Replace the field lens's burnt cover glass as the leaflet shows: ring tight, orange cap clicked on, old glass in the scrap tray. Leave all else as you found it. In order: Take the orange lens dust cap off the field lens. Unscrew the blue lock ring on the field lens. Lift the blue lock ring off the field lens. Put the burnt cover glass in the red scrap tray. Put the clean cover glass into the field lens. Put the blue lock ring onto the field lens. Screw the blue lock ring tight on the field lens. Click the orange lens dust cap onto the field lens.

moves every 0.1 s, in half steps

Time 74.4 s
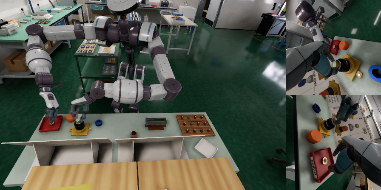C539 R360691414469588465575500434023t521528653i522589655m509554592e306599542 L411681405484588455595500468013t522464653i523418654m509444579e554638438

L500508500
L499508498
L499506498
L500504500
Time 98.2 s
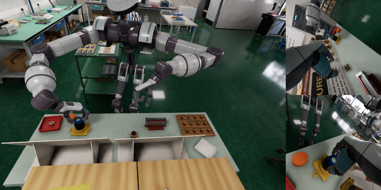C539 R410683405501600499578500562051t522522653i530594654m506593654e343612484 L510655417503590456600500507023t522472654i522412655m509446592e632602495

R500500500502386503500t500504500i500496500m500497500
R500498497500386503500t500505500i500495500m500496500e579460438
R500500500501418504500m500496500e556454458
R500498500502464506500t500499500i500495500m500496500
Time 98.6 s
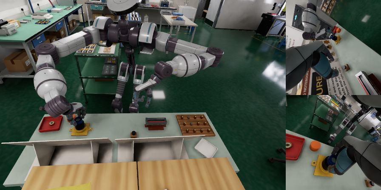C539 R410683405501600499515500599044t522525653i530590654m506590654e357606472 L510655417503590456600500507023t522472654i522412655m509446592e632602495

Ri500495500m500496500
R501502502501498502500i500501500m500496500
Ri500502500m500496500
R500500500500502500500t500507499i500495499m500499500
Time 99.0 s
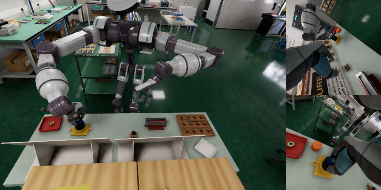C539 R410683406500600500511500599044t522523653i530589655m506586654e359605471 L510655417503590456600500507023t522472654i522412655m509446592e632602496

R500500500500534500500t501516498i500488498m500497499
R500500500500578500500t501524495i500484496m500494497e455510529
R500500500500604500500
R500498503500612500500t502524495i499484496m500493498e417510563
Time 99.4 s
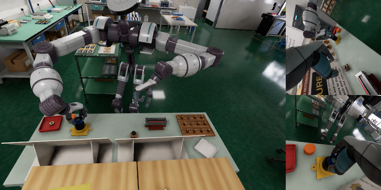C539 R410683405499600500555501584039t521526653i531586654m505586654e351607476 L510655417503590456600501507023t522472654i522412655m509446592e632602495

R501498502499614498500t503523495m501492498
R503498500500614497500e408500584
R501498502500610497500
R501498502499604498500e425482580
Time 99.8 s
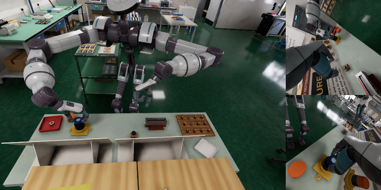C539 R410683405498600502599502517039t520526653i530586654m506586654e334607492 L510655417503590456600501507023t522472654i522412655m509446592e632602496

R501498502498596497500
R501498502498584497500e452466556
R500500500497574500500
R502500499497568500500e479436526
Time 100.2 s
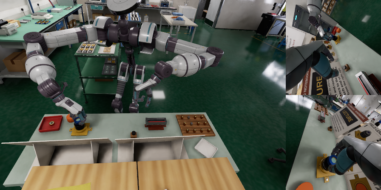C539 R410683405499600501589501455039t520526653i530586654m506585654e324599503 L510655417503590456600501507023t522472654i522412655m509446592e632602496

R502500499497560500500t505523495
R501502502498554501500
R501502502500550500500e494474509
R501502502500550500500e491510512
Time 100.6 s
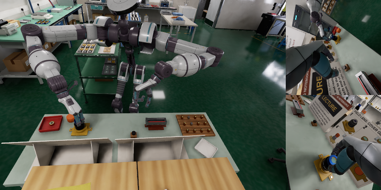C539 R410683405500600501564500423039t521526653i530586654m506585654e322589505 L510655417503590456600500507023t522472654i522412655m509446592e632602495

R501502502498554501500e488550517
R500502500500560503500e491576514
R500502500500566503500e499588508
R499502498500570503500e507588500
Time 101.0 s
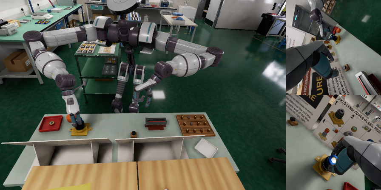C539 R411683405501600501526501403039t522526653i530586654m506585654e321603508 L510655417503590456600500507023t522472654i522412655m509446592e632602496

R497502500500580503500
R497502500500592503500
R499502498501602504500e553528435
R499502498501608504500t502520496i499486497m500495499
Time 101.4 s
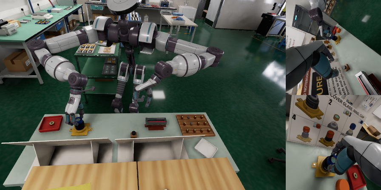C539 R411683405502600500462501407039t523526653i530586654m506585654e328613501 L510655417503590456600500507023t522472654i522412655m509446592e632602495

R497502500502612506500t501509499i500494499m500498500e582530416
R497502500502612506500t500501500i500501500m500501500
R499502498502578506500t500500499
R500502500504530505500t500501500i500502500m500502500
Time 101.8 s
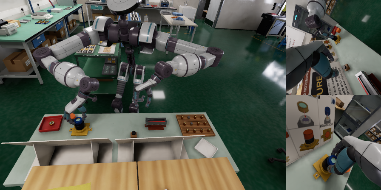C539 R410683404501600499410501456042t522524653i531587654m506586654e342621487 L510655417503590456600500507023t522472654i522412655m509446592e632602495

R500500500502468503500t501500500e483480510
R498500501501418502500t501499500i500503500m500502500
R500498503500392500500t500496500i500506500m500506500e420458570
R501500504499386498500t498497500m500506500
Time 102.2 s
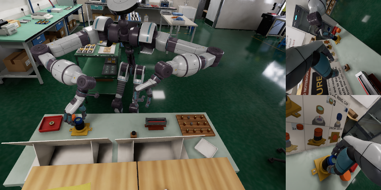C539 R410683404500600501439500421048t523522653i531590655m506589654e334615494 L510655417503590456600501507023t522472654i522412655m509446592e632602496

R501496502498392497500t498499500i499503500e429468579
R500498503498398497500t499502500m500502500
R501496502499408496500e457470555
R501502504499420496500e473462533
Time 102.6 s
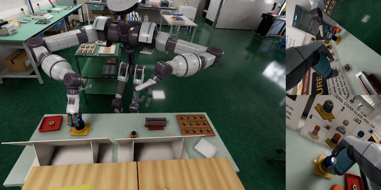C539 R411683405499600500501500400052t522521653i530593655m506593654e322609507 L510655417503590456600501507023t522472654i522412655m509446592e632602496

R501498502499428496500
R498500501500432497500e490470510
R500496500500436497500t499500500
R500498500500440497500
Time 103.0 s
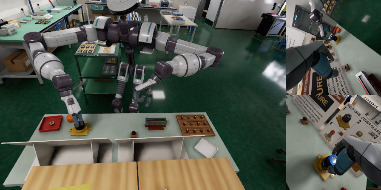C539 R411683405499600500555501416051t522522653i530593654m506594654e320602509 L510655417503590456600500507023t522472654i522412655m509446592e632602496

R500500500500440497500
R500498500500440497500e509510488
R500498500500438497500e516510478
R500500500500434497500
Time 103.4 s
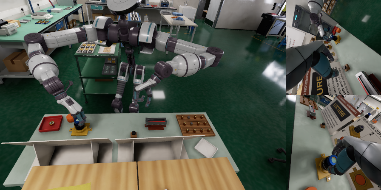C539 R410683405499600500585500447051t521522653i530593654m506594654e322604506 L510655417503590456600500507023t522472654i522412655m509446592e632602495

R500500500500434497500e526528468
R501500502502426499500
R498498501502412499500e551524439
R500500500502400499500
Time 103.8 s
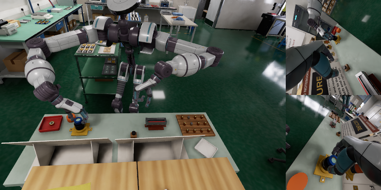C539 R410683406500600500600500499051t521522653i530593654m506594654e329610498 L510655417503590456600500507023t522472654i522412655m509446592e632602495

R500500497500392500500e580508414
R502500499501386502500
R500500497501384502500e594490416
R502500499501384502500t500503500i500497500m500498500
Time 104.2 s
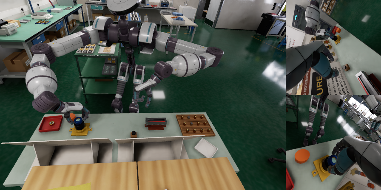C539 R410683406501600499570500571051t521522653i530593655m506594654e346611481 L510655417503590456600500507023t522472654i522412655m509446592e632602495

R499498498501386504500t500506500i500495500m500496500e585476436
R500500500501402504500e567464449
R502498499501444504500t500500499i500495500m500496500
Rt500499500i501500500m500496501
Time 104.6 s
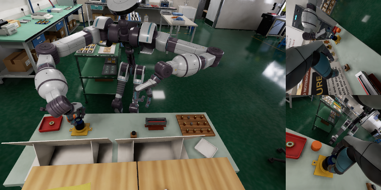C539 R409683405501600500513500599044t522525653i530589655m506589654e358606472 L510655417503590456600500507023t522472654i522412655m509446592e632602495

Ri500501500m500496501
Rm500495500
R500500500500516500500t500508499i500494499m500498499
R503500500500560500500t501517497i500488498m500496498e468510521
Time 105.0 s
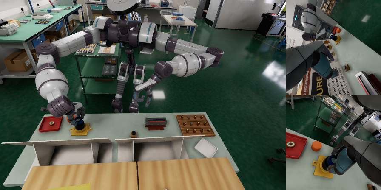C539 R410683405500600500513500599044t522524654i530589655m506587655e358606472 L510655417503590456600500507023t522472654i522412655m509446592e632602496

R501500502500596500500t502525494i500484496m500493497
R498498501502612499500e423514558
R500498503500614497500t502524494i499484496m501492497
R501498502500614497500m501492498e409500579
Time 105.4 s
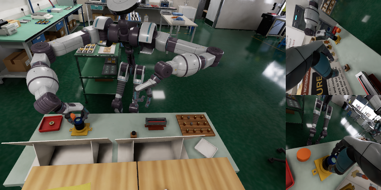C539 R410683405498600500572501569039t521527653i531587654m505586654e344609482 L510655417503590456600500507023t522472654i522412655m509446592e632602496

R501498502500612497500
R501498502499608498500
R501498502498600497500e429480579
R501498502498588497500
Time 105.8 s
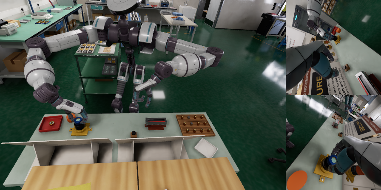C539 R410683405499600501599501488039t520527653i530586654m506586654e328606498 L510655417503590456600501507023t522472654i522412655m509446592e632602496

R503498500499576498500
R503500500497570500500t505524495e473448533
R503500500497564500500e483434520
R501500502497558500500
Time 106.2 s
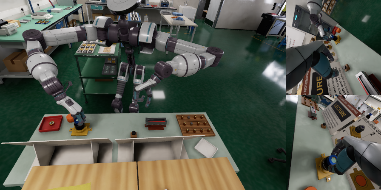C539 R410683405500600501580501440039t521526653i530586654m506585654e323596505 L510655417503590456600500507023t522472654i522412655m509446592e632602496

R501500502500554500500e493468510
R501500502500554500500e493506510
R501502502498556501500e489544516
R500502500498562501500e492572516
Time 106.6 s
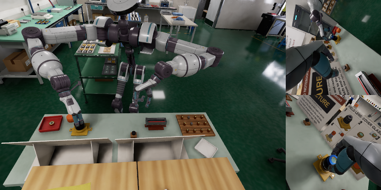C539 R410683405500600501550500413039t521526653i530586654m506585654e321596507 L510655417503590456600500507023t522472654i522412655m509446592e632602495

R500500500498566501500e500588510
R499500498500572503500e509578498
R499502498500582503500
R499502498500590503500e536532455
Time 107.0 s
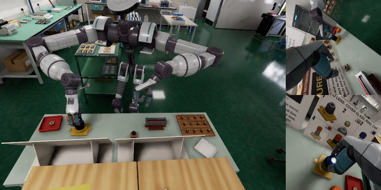C539 R411683405501600501499501400039t522526653i530586654m506585654e323611507 L510655417503590456600500507023t522472654i522412655m509446592e632602496

R499502498500600503500
R499502498501608504500t502522495i499486497m500494498e566526422
R498502497501614504500t501510498i499494499m500497499
R498502497502614506500t499500500i500501500m500501500e587536419
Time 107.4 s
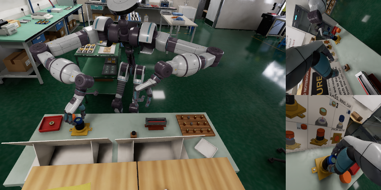C539 R410683405502600499430501428040t522525653i530586654m506585654e335617493 L510655417503590456600500507023t522472654i522412655m509446592e632602495

R497500500504582505500t501500500
Rt501501500i500502500m500502500
R500502500501474504500t501501500
R500500500500422503500t500499500i500502500m500502500e447468543
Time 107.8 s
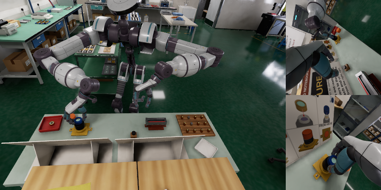C539 R410683404501600500413500450043t523523654i530588654m506587654e341620487 L510655416503590456600500507023t522472654i522412655m509446592e632602495

R500500503500394500500t500496500i500505500m500507500
R500498503499388498500t499497499i500505500e419464582
R500500503498390497500
R500496503499398496500t499501500e440468570
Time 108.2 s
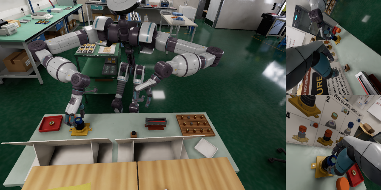C539 R410683404499600500473500404053t522520653i530593654m506593654e327613501 L510655417503590456600501507023t522472654i522412655m509446592e632602496

R501500504499406496500t499502500
R501496502499418496500e471462535
R501500502499428496500e483456518
R500496500499432496500
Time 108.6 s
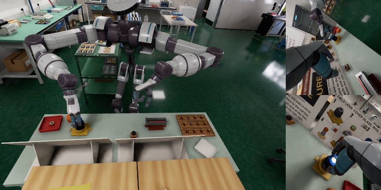C539 R411683405499600500533501406051t521522653i530593654m506594654e321605508 L510655417503590456600500507023t522472654i522412655m509446592e632602496

R501500502499436496500
R498498501500440497500
R498500501500442497500
R500498500500440497500e511506484
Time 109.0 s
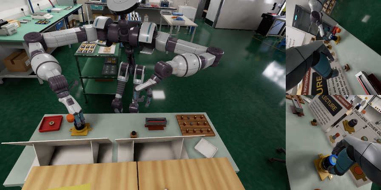C539 R410683405499600500571500429051t521522653i530593654m506594654e321603508 L510655417503590456600500507023t522472654i522412655m509446592e632602495

R500500500500438497500e516510478
R502498499500436497500
R501500502502434499500
R501500502502426499500e536528455
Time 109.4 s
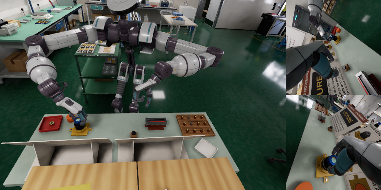C539 R410683406500600499595500468051t521522653i530593654m506594654e324607504 L510655417503590456600500507023t522472654i522412655m509446592e632602495

R499498498502414499500
R500500500502402499500e564518426
R500500500502392499500
R500500497501388502500e589498412
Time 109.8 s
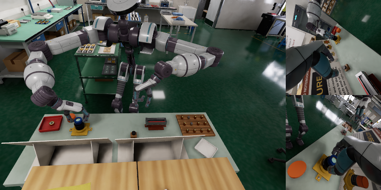C539 R410683406501600499597500525051t521522653i530593654m506594654e336612490 L510655417503590456600500507023t522472654i522412655m509446592e632602495

R500500497501386502500
R502500499500384503500t500502500i500498500m500498500e592482423
R500500500501384504500t500505500i500496500m500496500
R500498500501400504500i500496500m500496500e570466447
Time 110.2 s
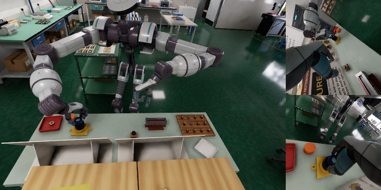C539 R409683405501600499537501593048t521524653i530591654m506592654e353609475 L510655417503590456600500507023t522472654i522412655m509446592e632602495

R503500500502442503500t500504500i500496500m500496500
Rt500499500i500496500m500496500
R498502501502496503500i500501500m500496500
Ri500501500m500496500
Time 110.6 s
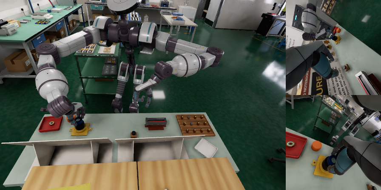C539 R410683405500600500512500599044t522523653i530588655m506587654e359606471 L510655417503590456600500507023t522472654i522412655m509446592e632602495

Rt500503500i500498500m500501500
R500500500498514501500t500512498i500492499m500498499
R501500502498554501500t501521496i499487497m500495498e467506523
R501500502500594500500t502524495i499485497m501492498e442512539
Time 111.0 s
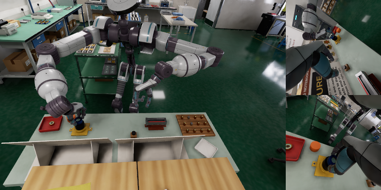C539 R410683405499600500528501596041t522526653i530587654m505587654e356607473 L510655417503590456600501507023t522472654i522412655m509446592e632602496

R501500502502610499500
R501498502500614497500i499485496m501492498e413512571
R501498502499614498500
R503500500499612498500e410496586
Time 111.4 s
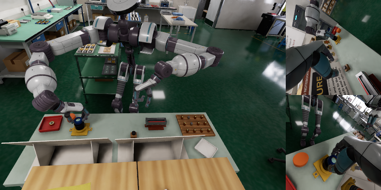C539 R410683406498600501584501554040t522526653i530586655m506587654e340609486 L510655417503590456600501507023t522472654i522412655m509446592e632602496

R503500500498608497500
R500498500498602497500e429480579
R502498499498588497500
R502500499498576497500e461466547
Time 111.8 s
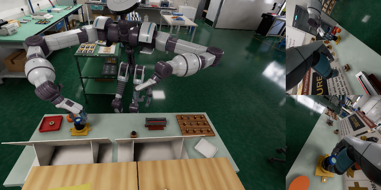C539 R410683405499600501597501474040t522526653i530586654m506586654e326605501 L510655417503590456600501507023t522472654i522412655m509446592e632602496

R502500499499572498500e471450535
R502502499500564500500e483440520
R500502500497556500500
R500502500497550500500e496450505
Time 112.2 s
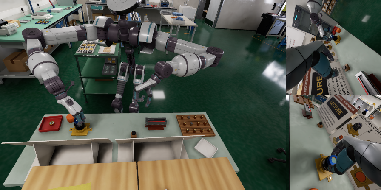C539 R411683405500600501577501436039t522526653i530586654m506586654e322594505 L510655417503590456600500507023t522472654i522412655m509446592e632602496

R500502500500550500500e503452498
R500502500501550502500
R499502498500552503500
R499502498498556501500
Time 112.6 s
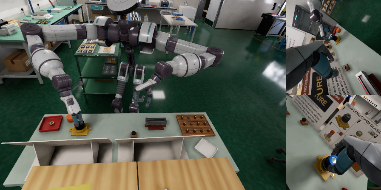C539 R411683405500600501545501411039t522526653i530586654m506586654e323588505 L510655417503590456600500507023t522472654i522412655m509446592e632602495

R499502498498558501500
R499502498498562501500e509526486
R497502500501576502500
R496502498501588502500e535522453
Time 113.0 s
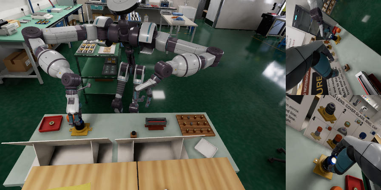C539 R411683405501600500499500400039t522526653i530586654m506586654e324594502 L510655417503590456600500507023t522472654i522412655m509446592e632602495

R496504498501600504500
R496504498501608504500e566522422
R496504498502614503500
R496502501504614505500e582534423
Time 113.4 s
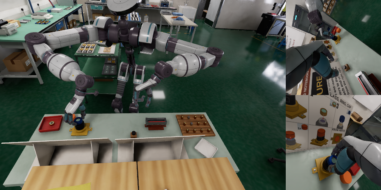C539 R411683404502600499431501428040t520526653i530585654m506586654e336599489 L510655417503590456600500507023t522472654i522412655m509446592e632603495

R497502502504582505500
R497502502504538505500t507524495i499487497m500492498
hold
Rt510524495
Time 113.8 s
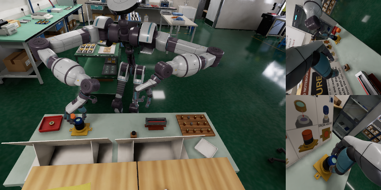C539 R411683404501600499409500458039t516527653i531585654m506586654e344603482 L510655417503590456600500507023t522472654i522412655m509446592e632602495

R498500501500500500500
hold
Rt510524495
hold
Rt511524495m500492497
Rt507516497i499492498m500495498
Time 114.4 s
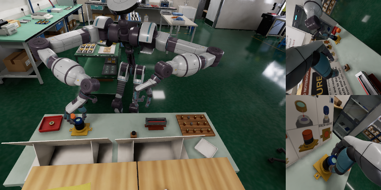C539 R411683404501600499410500457039t518526653i531585654m506586654e343603482 L510655417503590456600500507023t522472654i522412655m509446592e632602496

Rt502504500i500498500m500499500
R498498501t499500500i500501500m500501500
Rt500499500
Ri500501500m500501500
Rt500500499i500501500m500501500
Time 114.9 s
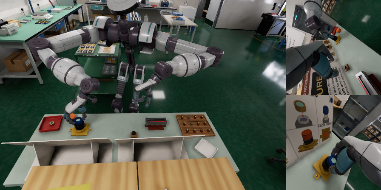C539 R410683404501600499410500457043t517524653i531587654m506588654e343603482 L510655417503590456600500507023t522472654i522412655m509446592e632602495

Rt500497500i500504500m500504500
Rt502494500i499509500m500508500
Rt503491500i499511500m500511500
Rt503491500i499511500m500511500
